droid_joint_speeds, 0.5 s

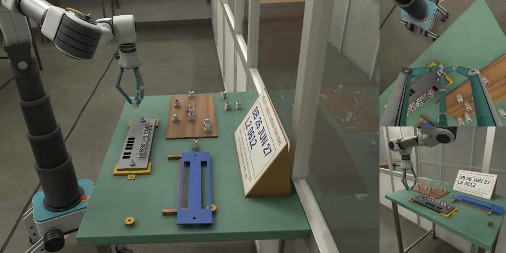R joints 55 65 -86 136 60 -83 79, 370 -241 84, -1 -1 -100, 99 -11 -1, 12, tips 0 -16 198, 6 3 196, -12 7 199. Torso joints 523. Base. Camera 92 -1478 680, 33 80 -50, 91 -40 -5

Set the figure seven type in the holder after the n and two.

[-0.02, 0.26, 0.05, -0.19, 0.11, 0.17, -0.61, 1.00, 0.000, 0.000, 0.000, 0.000, 0.000, 0.000, -0.001, -0.002, -0.001, 0.000, 0.000, 0.000, 0.000]
